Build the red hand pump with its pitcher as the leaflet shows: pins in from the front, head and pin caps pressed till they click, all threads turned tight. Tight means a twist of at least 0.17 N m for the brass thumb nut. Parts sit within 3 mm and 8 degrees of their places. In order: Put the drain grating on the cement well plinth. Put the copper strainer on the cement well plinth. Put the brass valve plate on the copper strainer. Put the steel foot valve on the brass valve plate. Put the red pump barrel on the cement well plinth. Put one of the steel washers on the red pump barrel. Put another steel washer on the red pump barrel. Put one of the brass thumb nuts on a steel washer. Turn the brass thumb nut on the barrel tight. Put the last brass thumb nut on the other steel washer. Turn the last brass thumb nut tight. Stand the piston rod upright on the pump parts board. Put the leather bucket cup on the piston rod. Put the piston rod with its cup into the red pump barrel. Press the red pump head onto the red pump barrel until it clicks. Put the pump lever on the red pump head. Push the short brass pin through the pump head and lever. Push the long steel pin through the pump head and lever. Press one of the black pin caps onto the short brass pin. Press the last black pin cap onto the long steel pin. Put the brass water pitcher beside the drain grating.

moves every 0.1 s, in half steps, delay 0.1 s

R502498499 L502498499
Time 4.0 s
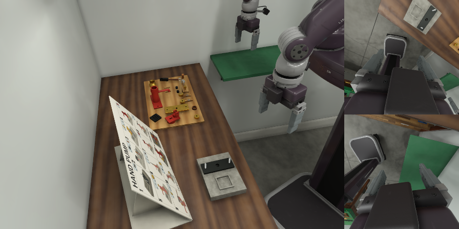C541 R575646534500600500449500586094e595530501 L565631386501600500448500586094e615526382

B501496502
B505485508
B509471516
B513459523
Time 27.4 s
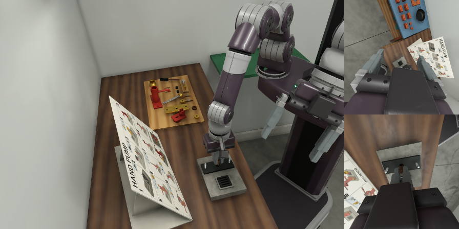C541 R525688398500600501598500521010e552574430 L551606338458587472413471540094e632541392

hold
hold
hold
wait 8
R500502504
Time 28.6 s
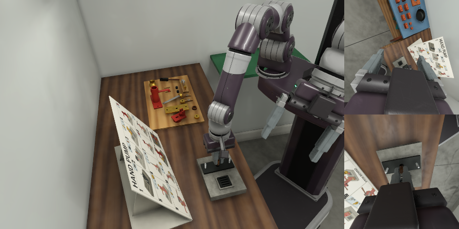C541 R525688398500600501598500521011e552574430 L551605339458587472413471540094e632541392

R500506504
R501510502
R501510502
R501508502
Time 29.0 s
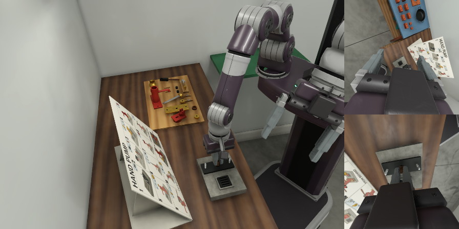C541 R525690398500600501598500521011e551575429 L552605339458587472413471540094e632541392

R501508502
hold
hold
hold
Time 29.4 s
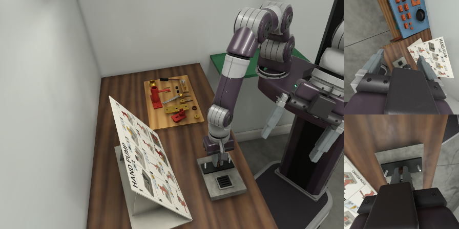C541 R525691398500600501598500521011e551577429 L552605339458587472413471540094e632541392

R503510501
R501520502
R501516502
hold
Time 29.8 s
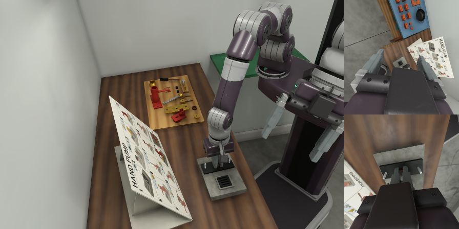C541 R525694399500600501598500521010e550578428 L552605339458587472413471540094e632541392

hold
hold
R501498502500500500510
hold
hold
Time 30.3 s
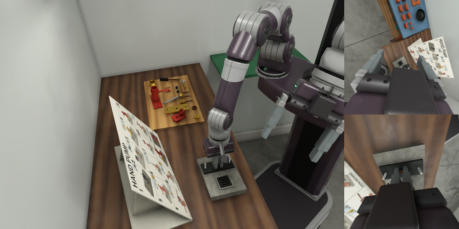C541 R525694399500600501598500521019e550579428 L552605339458587472413471540094e632541392

hold
R500486500
R502464499
R493454516500492500500
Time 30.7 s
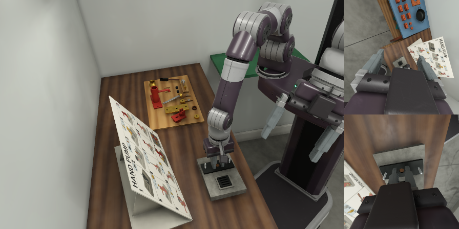C541 R525693398500600501598500521020e550578428 L551606338458587472413471540094e632541392

R478462546502476499500
R459478576501460497500
R447492599500450496500
R441500612501446497536
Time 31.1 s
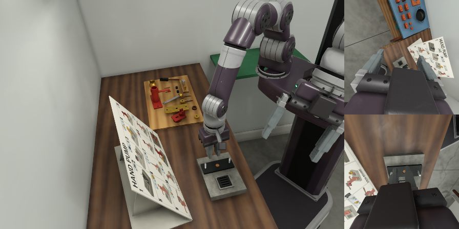C541 R520686407500600501593499536020e549572435 L552605338458587473413471540094e632541392

R438498614502446499500
R438496614502446499500
R441496615500446500500
R442498617500446500500
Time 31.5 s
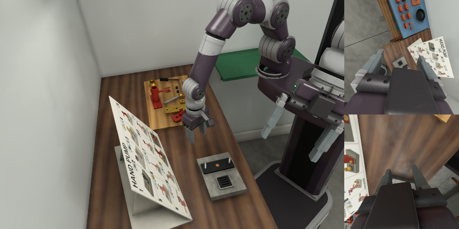C541 R507686430502600501572498570056e540571449 L551605339458587473413471540094e632541392

R443496618500446500500
R443496618501446502500
R445494619501448502500
R447496618501448502500
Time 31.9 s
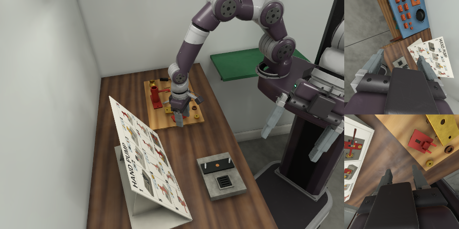C541 R494685455502600500539499592056e534571464 L551605339458587473413471540094e632541392

R447500618499444503500
R454510609500446504500
R464522592500454504500
R476534561502468503500
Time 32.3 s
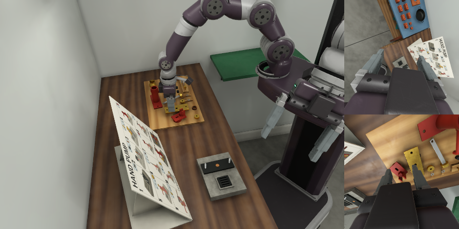C541 R484685477502600499505501600056e528575478 L551605339458587472413471540094e632541392

R489542528502484503500
R497534507
R502516499
hold
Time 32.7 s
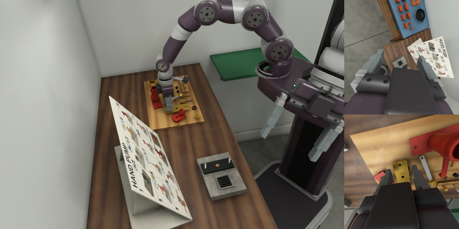C541 R480694487500600499485501599056e524582483 L551605339458587472413471540094e632541392

hold
hold
hold
hold
R503496498
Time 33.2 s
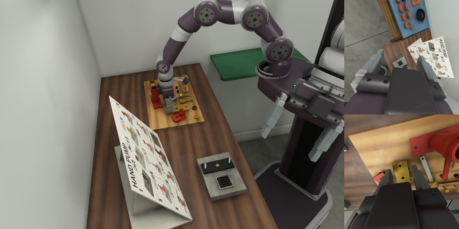C541 R480694487500600500485500599056e524583482 L551605339458587472413471540094e632541392

hold
hold
hold
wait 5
R518494503
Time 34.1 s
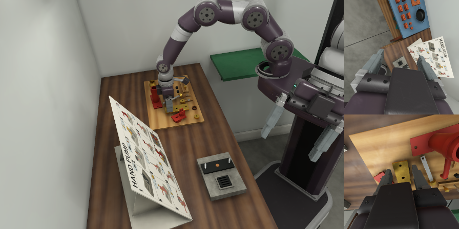C541 R480694487500600500485500599056e524582482 L551605339458587472413471540094e632541392

R531492505
R523498503
R510504501
R502504499501500497500
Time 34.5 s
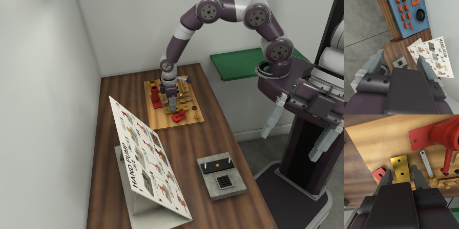C541 R484694488499600500485500599056e526580483 L551605339458587472413471540094e632541392

R502500499
R502498499500500500500
hold
R503496501
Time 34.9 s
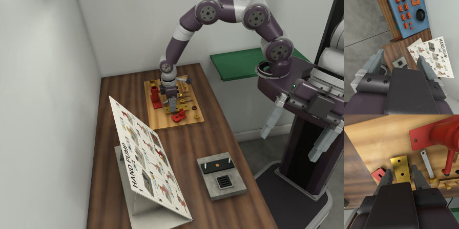C541 R484695488500600500485500599056e525581483 L551606339458587472413471540094e632541392

hold
hold
hold
hold
R505506497500498500500
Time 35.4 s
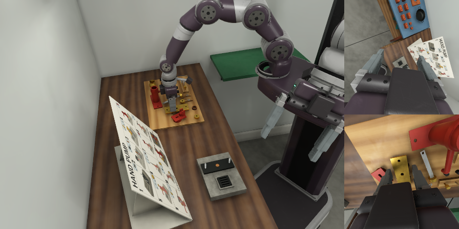C541 R484694488500600500485500599056e525581483 L551605339458587472413471540094e632541392

R507514496500496500500
R505516497501496502500
R502514499
R503508501
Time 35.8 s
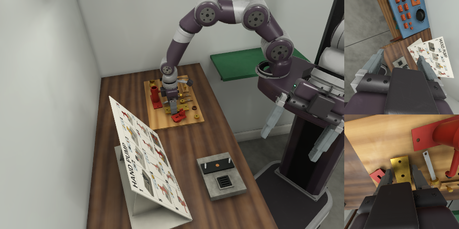C541 R484697487500600500483500599056e525583483 L551605339458587472413471540094e632541392

R503502501
hold
R502498499500500500460
R502498499500500500460
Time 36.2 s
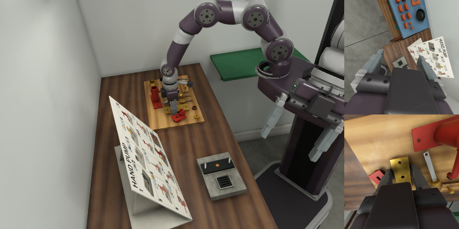C541 R484699487500600500483500599056e524584483 L551605339458587472413471540094e632541392

R503498501500500500460
R503498501500500500490
R503498501500500500490
R502498499500500500490
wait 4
R503474501
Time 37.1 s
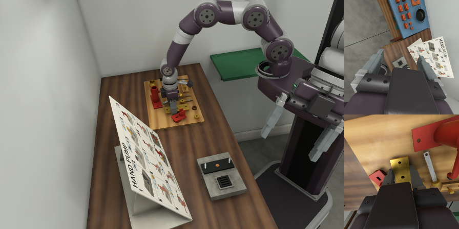C541 R484699487500600500483500599043e524584482 L551605339458587472413471540094e632541392

R503450498
R508432479501498502500
R514430454501496502500
R527442424501496502500
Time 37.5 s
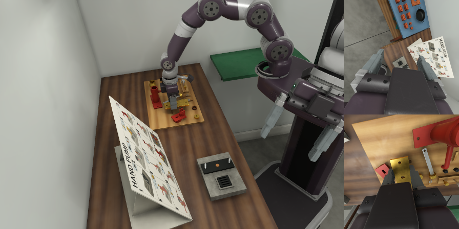C541 R485689484499600501482499598043e528577481 L551605339458587472413471540094e632541392

R538460396500496500500
R544482383
R546496379498498497500
R550498377
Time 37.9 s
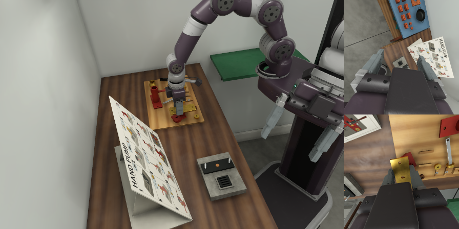C541 R491682466498600502480498598043e535569469 L551605339458587472413471540094e632541392

R550494377498498497500
R551490379
R551488379
R555488381
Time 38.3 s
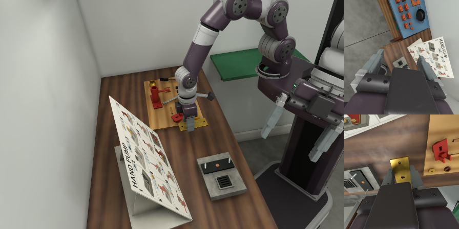C541 R503681437500600502479498598043e540568455 L551605339458587472413471540094e632541392

R557490382
R557488382
R554486384497500499500
R547494400
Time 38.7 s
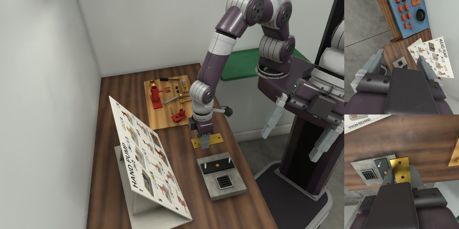C541 R514679411500600502479498598043e547568441 L551605339458587472413471540094e632541392

R539510421
R524528455
R510538485
R502526499498502501500
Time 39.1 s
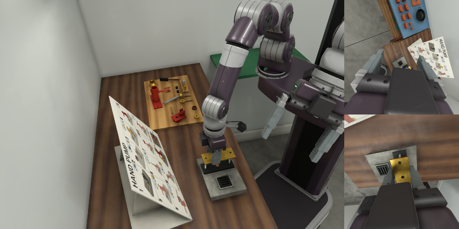C541 R521683398500600501479499598043e551572432 L552606338458587472413471540094e632541392

hold
hold
hold
R501498502
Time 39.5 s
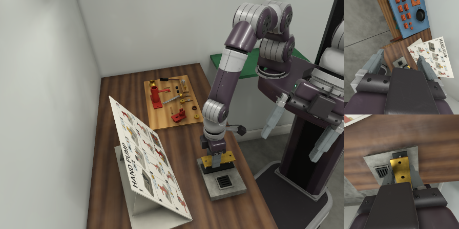C541 R521686398499600500480499598043e550574430 L552605339458587472413471540094e632541392

hold
R499498503
R499498503
hold
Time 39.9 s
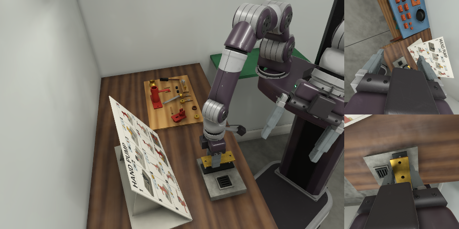C541 R520686398499600500480499598043e550574430 L551606338458587472413471540094e632541392

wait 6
R501500502499500498500
R503506501
R503510501
R501512502
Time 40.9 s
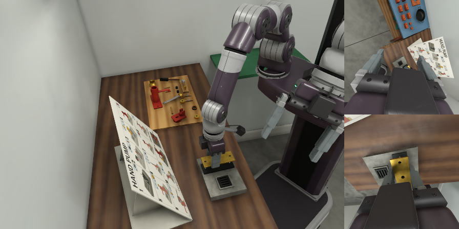C541 R520687398500600500480500598043e550575430 L551605339458587472413471540094e632541392

R501512502
R501514502
R503514501
R504514502
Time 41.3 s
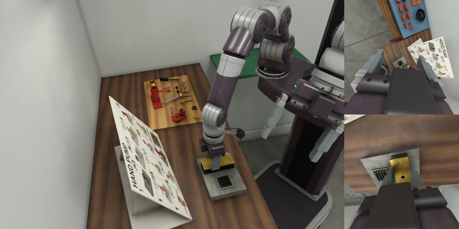C541 R520690398500600500480500598043e549577429 L551606339458587472413471540094e632541392

R501512502
R501510502
R501506502
hold
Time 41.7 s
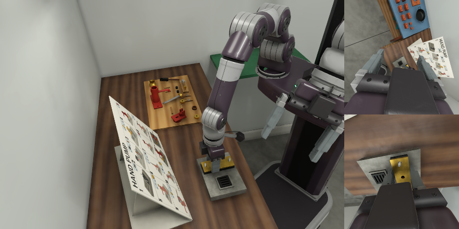C541 R521693398500600500480500598043e548580428 L551606339458587472413471540094e632541392

hold
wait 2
R502496499
hold
R503496501
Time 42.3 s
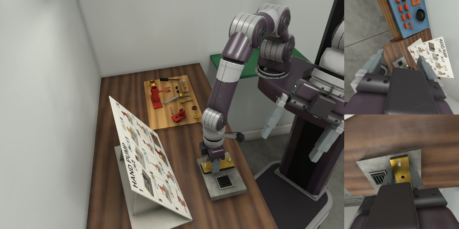C541 R521694398500600500480500598043e548580428 L551606339458587472413471540094e632541392

hold
hold
R501498502500498500510
R501498502500498500509
hold
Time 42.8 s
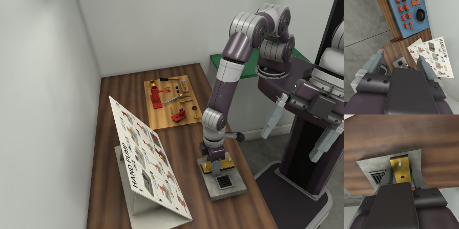C541 R521694398500600500479500598053e548580428 L551605339458587472413471540094e632541392

hold
R501494502
R501468502
R500446507500502500500
R494450536501510497500
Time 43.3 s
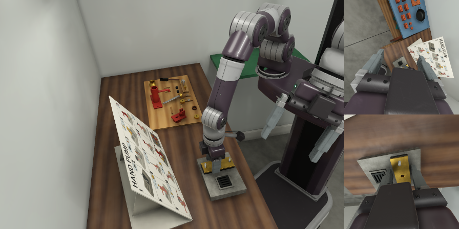C541 R521693398500600500479500598052e548578429 L551606338458587472413471540094e632541392

R484468570502518496500
R477488602502524496500
R474500625504528495500
R475504634504530495500
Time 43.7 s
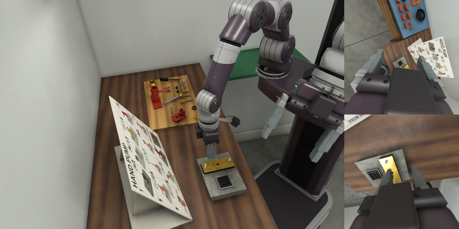C541 R517684411502600500490500600052e547571438 L552606338458587473413471540094e632541392

R476502635502528496472
R475500634503528498500
R473500635503528498500
R473500635503526498500
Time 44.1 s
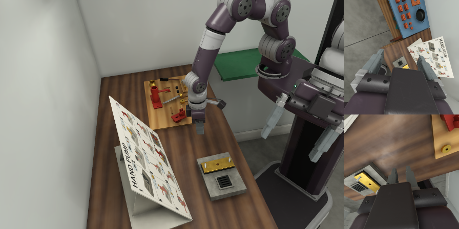C541 R512685439506600500512499599024e542568454 L551605339458587473413471540094e632541392

R476500635504526500500
R478500634503528501500
R481498635503530501500
R483498636504528502500
